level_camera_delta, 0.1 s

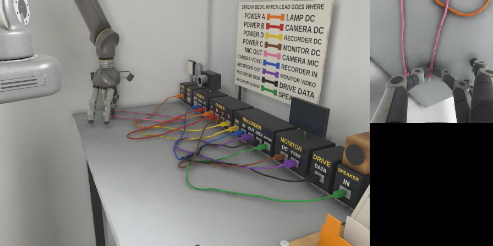R -293 382 1197, -1 100 -2, -19 -2 -98, 6, tips 0 -17 175, 30 99 174, 0 12 177, -30 98 175. Base. Camera 1267, 0 34 94, 100 0 0

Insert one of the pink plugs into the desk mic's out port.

R500484500500500500494t500513495i500495502m500482492r500497502 B500500500
